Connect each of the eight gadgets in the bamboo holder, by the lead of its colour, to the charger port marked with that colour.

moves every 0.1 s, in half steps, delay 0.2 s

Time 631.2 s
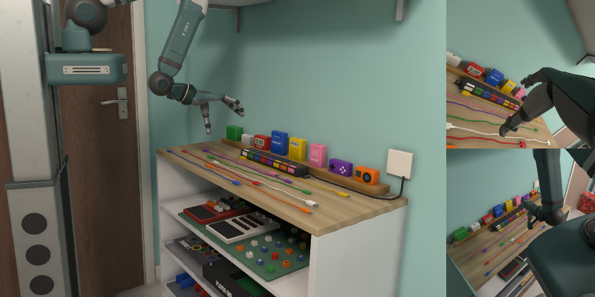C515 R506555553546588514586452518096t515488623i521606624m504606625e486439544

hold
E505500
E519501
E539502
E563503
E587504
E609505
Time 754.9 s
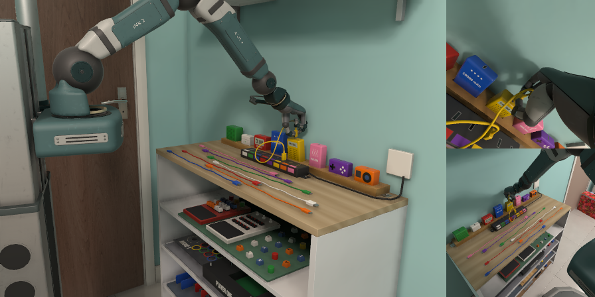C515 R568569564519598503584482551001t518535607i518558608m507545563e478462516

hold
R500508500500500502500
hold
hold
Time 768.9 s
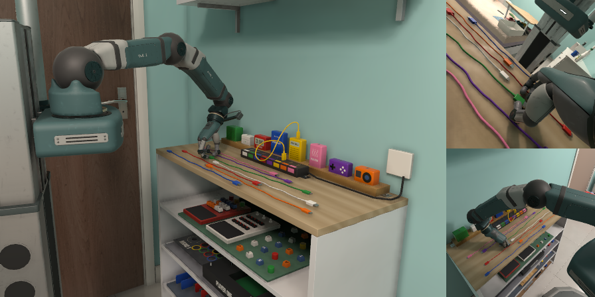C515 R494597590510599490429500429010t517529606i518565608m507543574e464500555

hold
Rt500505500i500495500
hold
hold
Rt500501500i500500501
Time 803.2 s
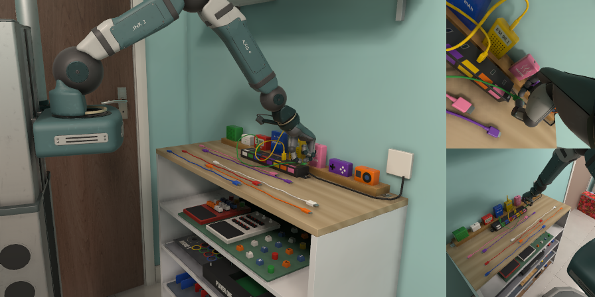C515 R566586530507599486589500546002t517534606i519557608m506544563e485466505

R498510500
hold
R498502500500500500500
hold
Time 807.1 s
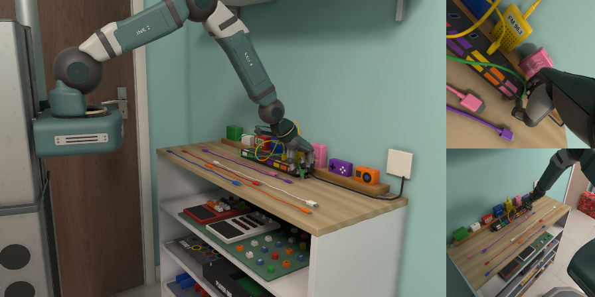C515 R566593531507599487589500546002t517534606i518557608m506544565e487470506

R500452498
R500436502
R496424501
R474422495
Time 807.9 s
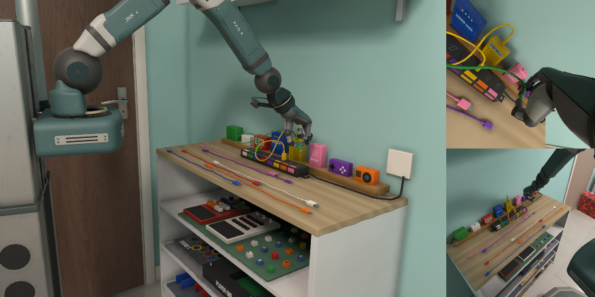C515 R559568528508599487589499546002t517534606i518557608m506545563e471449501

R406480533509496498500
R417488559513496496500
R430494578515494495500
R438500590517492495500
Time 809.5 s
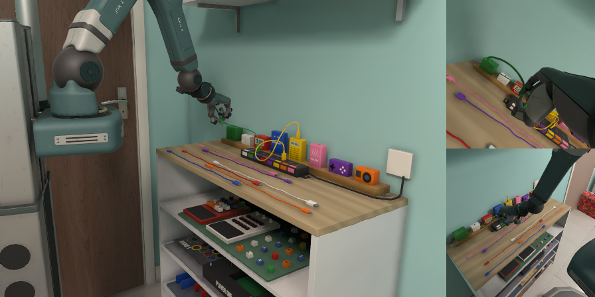C515 R502562590511593535577470557002t517534606i518557608m506545563e449444524

R456500597519492506500
R480502600517494507500
R507502601515498507500
R539500593509502504500
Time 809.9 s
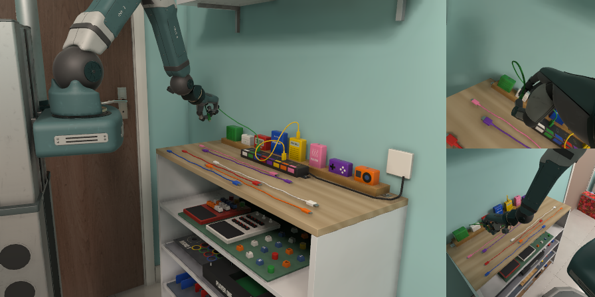C515 R492562611504588547575466557002t517534606i518557608m506545563e448450533

R561498583506504501500
R573498573502504500500
R577502566500506500500
R571506553
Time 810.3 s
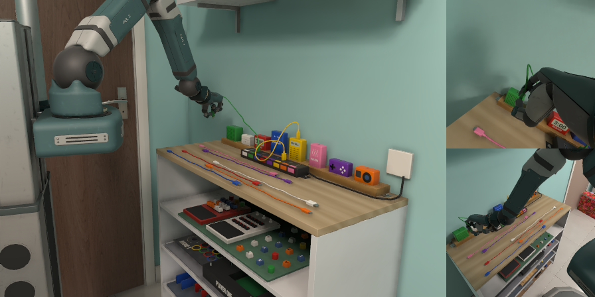C515 R500562631502585552576465555002t517534606i518557608m506545563e452459541

R561510541500504498500
R551512528
R543512521500502498500
R528506512500502498500
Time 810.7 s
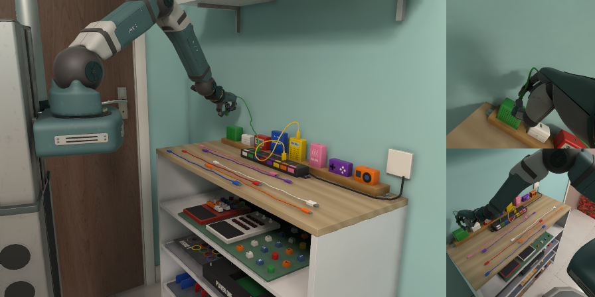C515 R514563642503585552577465553002t517534606i518557608m506545563e458469546

hold
hold
hold
hold
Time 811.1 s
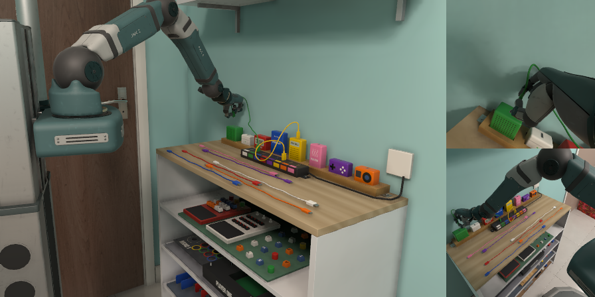C515 R518565644504585552578464552002t517534606i518557608m506545563e459471546

hold
R502512500502500500500
R506524503
R507530504502502500500
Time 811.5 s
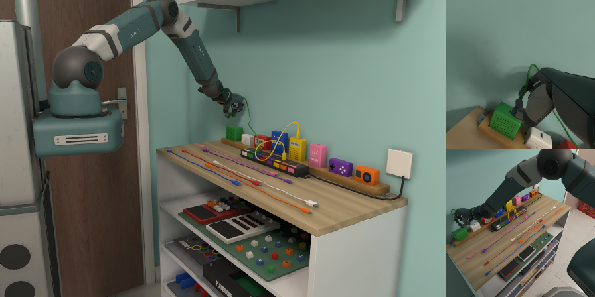C515 R518565644505585553578464551002t517534606i518557608m506545563e459472547

R507526504504502499500
R506524503
R504520503
R502514500502500500500
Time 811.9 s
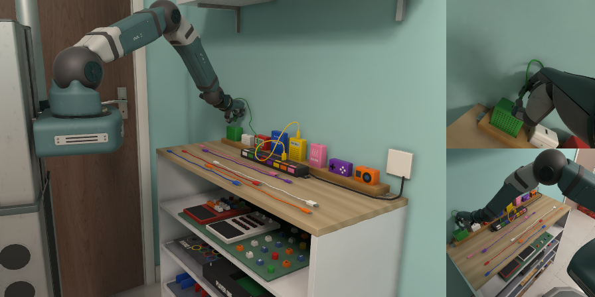C515 R520571645505584554578463550002t517534606i518557608m506545563e461477549

R502508500
R500506500t500512494
R500504500500500500500
hold
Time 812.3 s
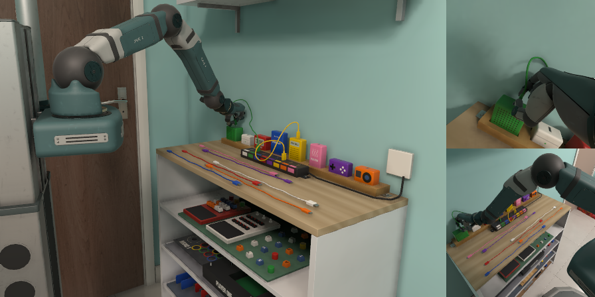C515 R520574646506583555578462550002t517534606i518557608m506545563e462479549

hold
hold
hold
hold
R500498500
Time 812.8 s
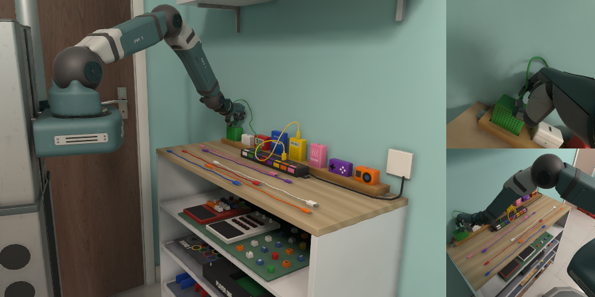C515 R520574646506583555578462550002t516534606i518557609m506545563e462479549

R500494500
R500492500
hold
R497498504500500502500
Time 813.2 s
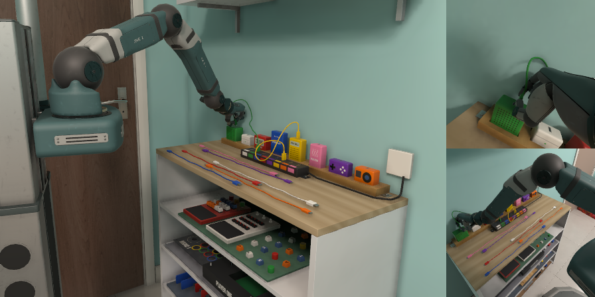C515 R520573646506584555578462550002t516534606i518557609m506545563e461478549

R495500507499500504500
R495500507
hold
hold
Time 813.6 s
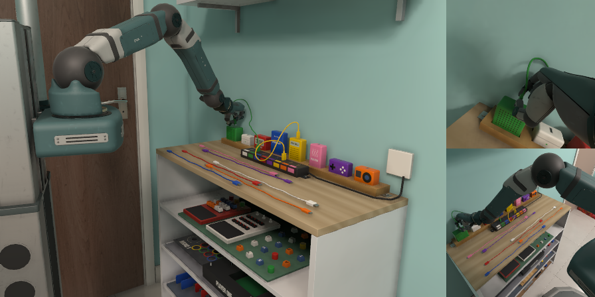C515 R519573647504584554579464550002t516534606i518557609m506545563e461479549

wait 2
R498500500502500500500
R498502502504502503500
R498504502504502503500
R500504500
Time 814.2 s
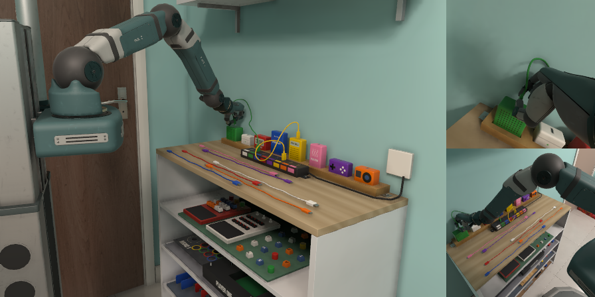C515 R519573647504583555579464549002t516534606i518557609m506545563e461479550

R500504498
R500504500
R500502500
Rt502511495i502487492
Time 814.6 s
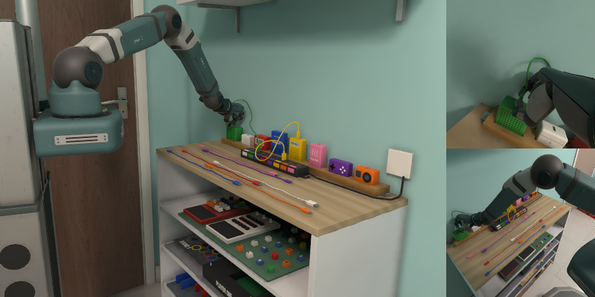C515 R519574647504583556580464548002t516534606i518557609m506545563e461480550

hold
hold
Rt503510495i496492494
Rt503506498i493496497m500500499
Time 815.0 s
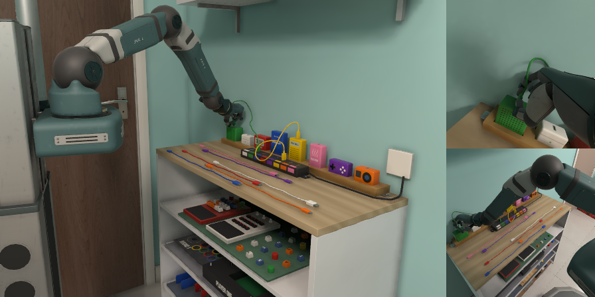C515 R519574647504583556580464548000t515535606i526555608m506545563e461480550

Rt504505498i494496497
hold
Ri501493496
hold
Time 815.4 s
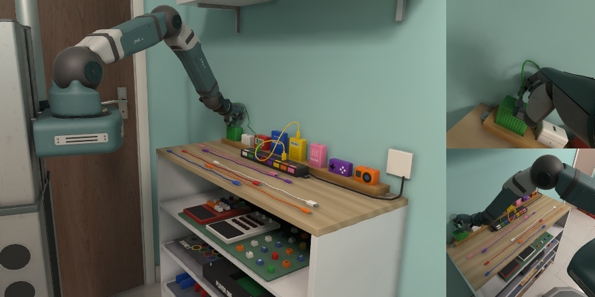C515 R519574647504583556580464548002t516534606i519557609m506545562e461480550

Rt501507497i501492495
Ri501492495
hold
R500502498t501509496i502491495
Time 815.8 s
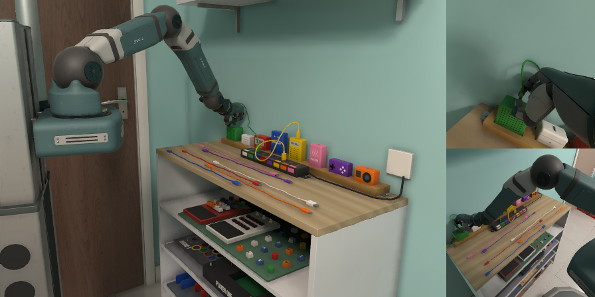C515 R519574647504583556580464548002t517534606i518557608m506545562e461480550

R502502498t501510495i502490494
R502500498t501511494i502489493
R502500498t501512494i502488493
R503500496
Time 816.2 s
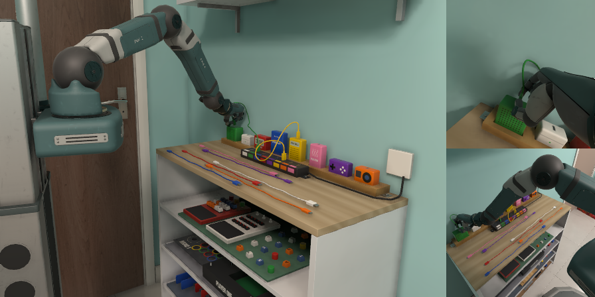C515 R519574647504583556580464548002t517534606i518557608m506545562e461480550

hold
hold
hold
hold
